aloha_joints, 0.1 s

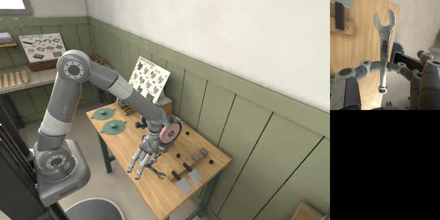R joints -2 21 -22 118 -27 66 139, 419 -184 122, -30 -18 -94, -94 -13 32, 12, tips 0 -21 159, 30 94 176, 0 14 161, -30 94 176. Torso joints 759. Base. Camera 125 -645 882, 52 62 -58, 79 -61 5
[-0.041, 0.367, -0.390, 2.060, -0.471, 1.144, 2.430, 0.08, 0.000, -0.021, 0.159, 0.030, 0.094, 0.176, 0.000, 0.014, 0.161, -0.030, 0.094, 0.176, 0.759, 0.000, 0.000, 0.000]

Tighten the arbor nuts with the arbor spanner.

[0.100, 0.423, -0.388, 2.061, -0.294, 0.968, 2.366, 0.00, 0.000, -0.012, 0.154, 0.030, 0.095, 0.176, 0.000, 0.000, 0.153, -0.030, 0.095, 0.176, 0.759, 0.000, 0.000, 0.000]
